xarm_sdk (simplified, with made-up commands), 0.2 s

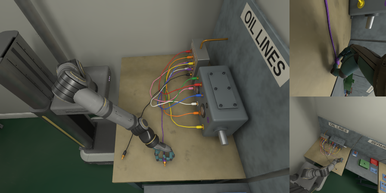R 471 -360 2, -1 -65 -76, 100 -2 0, 8, tips 14 25 90, 15 55 92, 5 37 63. Base. Camera 431 -516 810, -5 54 -84, 100 -1 -7
arm.set_servo_cartesian([471.1, -359.9, 1.5, 179.7, 40.3, 88.5])
arm.set_gripper_position(88)
arm.move_thumb(14.0, 24.8, 90.5)
arm.move_index(14.6, 54.8, 91.7)
arm.move_middle(5.2, 36.5, 62.6)
base.move(0.0, 0.0, 0.0)

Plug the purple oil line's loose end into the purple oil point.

arm.set_servo_cartesian([470.7, -359.4, -1.0, 179.9, 40.2, 88.7])
arm.set_gripper_position(27)
arm.move_thumb(14.2, 28.4, 90.5)
arm.move_index(14.8, 50.1, 91.6)
arm.move_middle(5.2, 36.6, 62.8)
base.move(0.2, 0.0, 0.0)
